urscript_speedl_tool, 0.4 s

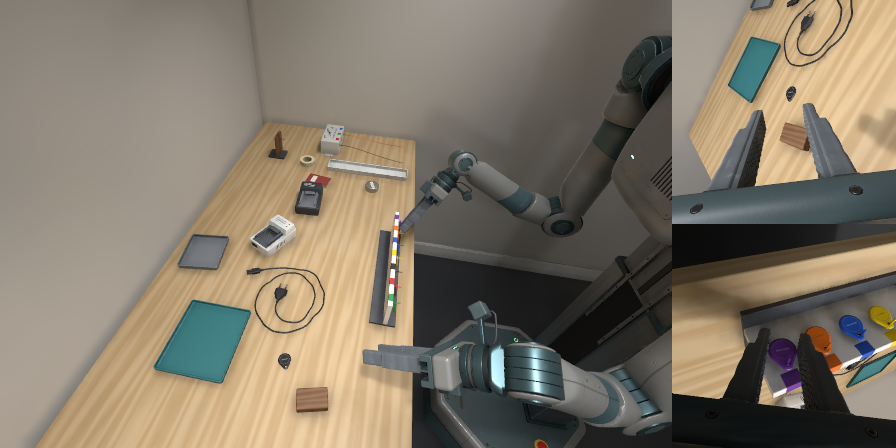R 250 734 742, -58 76 -31, -21 -50 -84, 31. L 104 609 268, -74 57 34, 66 58 47, 42. Base. Camera 802, 3 70 71, 100 -4 0

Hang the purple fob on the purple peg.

speedl(in_tool([-0.001, 0.000, 0.001, 0.00, 0.00, 0.00]), a=5) # right
rq_move(172) # right
speedl(in_tool([0.000, 0.000, 0.000, 0.00, 0.00, 0.00]), a=5) # left
rq_move(172) # left
set_base([0.000, 0.000, 0.000])
